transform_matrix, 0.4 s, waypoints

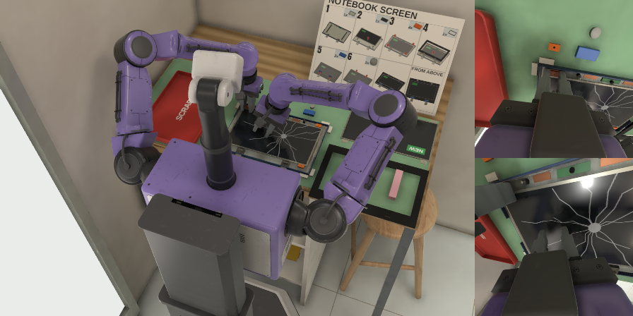R 422 44 36, 1 33 -94, -1 -94 -33, 30. L 505 126 30, 0 0 -100, -1 -100 0, 17. Base. Camera -566 -349 1228, 56 28 -78, 38 -92 -6
right matrix: 1.000 -0.014 0.006 0.422 -0.016 -0.942 0.334 0.044 0.001 -0.334 -0.942 0.036; gripper: 0.030
left matrix: 1.000 -0.012 0.002 0.505 -0.012 -1.000 0.001 0.126 0.002 -0.001 -1.000 0.030; gripper: 0.017
base: 0.000 0.000 0.000

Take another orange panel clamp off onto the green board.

right matrix: 1.000 -0.015 0.002 0.423 -0.015 -0.940 0.339 0.044 -0.004 -0.339 -0.941 0.027
left matrix: 1.000 -0.011 -0.002 0.515 -0.011 -1.000 -0.001 0.126 -0.002 0.001 -1.000 0.047; gripper: 0.000
